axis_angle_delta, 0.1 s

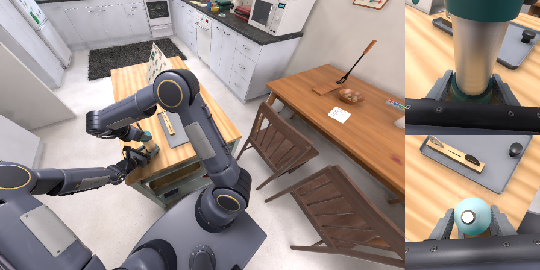R 513 -79 149, 17 -47 -87, -94 -34 1, 59. L 511 -77 28, 39 -83 -41, -91 -42 0, 65. Base. Camera 30 -47 680, 45 -38 -81, -64 -77 0

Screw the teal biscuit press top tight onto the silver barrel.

right position: 0.0 0.1 -0.1; rotation: 0.00 0.00 -1.00 14.0; gripper: 7.3
left position: 0.0 0.0 0.0; rotation: 0.20 -0.98 -0.05 0.1; gripper: 5.5
base: 0.0 0.0 0.0
